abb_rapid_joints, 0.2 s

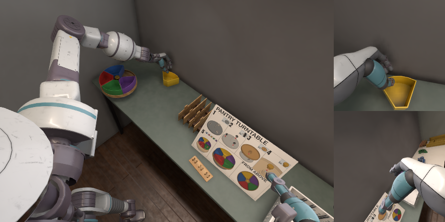R joints 73 38 -35 133 43 -93 113, 609 -46 586, 41 74 -54, 88 -48 1, 119, tips 21 -14 152, 30 130 154, 6 130 154. L joints 81 103 -113 83 48 -7 102, 395 915 85, 45 -20 -87, -41 -91 0, 26, tips 21 -35 153, 33 -81 155, 9 -81 154. Torso joints 560. Base. Camera 303 -108 1024, 4 57 -82, 100 -9 -1
T_ROB_R: MoveAbsJ [72.8,37.7,-34.6,133.1,43.0,-93.1,112.9], vmax, fine, tool0;
T_ROB_R: g_MoveTo 119.0;
T_ROB_R: Set_thumb [21.3,-13.6,151.9];
T_ROB_R: Set_index [29.9,129.7,153.6];
T_ROB_R: Set_middle [5.8,130.3,154.5];
T_ROB_L: MoveAbsJ [81.0,103.2,-113.4,83.3,47.8,-7.3,101.9], vmax, fine, tool0;
T_ROB_L: g_MoveTo 26.2;
T_ROB_L: Set_thumb [21.5,-34.8,153.0];
T_ROB_L: Set_index [33.3,-81.4,155.1];
T_ROB_L: Set_middle [9.4,-81.3,154.4];
Set_torso [560.2];
Set_base [0.0,0.0,0.0];

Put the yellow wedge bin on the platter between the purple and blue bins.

T_ROB_R: MoveAbsJ [72.8,37.7,-34.6,133.2,43.0,-93.1,113.0], vmax, fine, tool0;
T_ROB_R: Set_thumb [21.2,-13.5,151.9];
T_ROB_R: Set_index [30.0,129.5,153.6];
T_ROB_R: Set_middle [5.7,130.2,154.5];
T_ROB_L: MoveAbsJ [88.0,102.4,-120.6,81.8,43.0,-6.8,105.8], vmax, fine, tool0;
T_ROB_L: g_MoveTo 16.8;
T_ROB_L: Set_thumb [21.5,-38.8,153.0];
T_ROB_L: Set_index [33.3,-74.5,154.1];
T_ROB_L: Set_middle [9.4,-76.4,154.4];
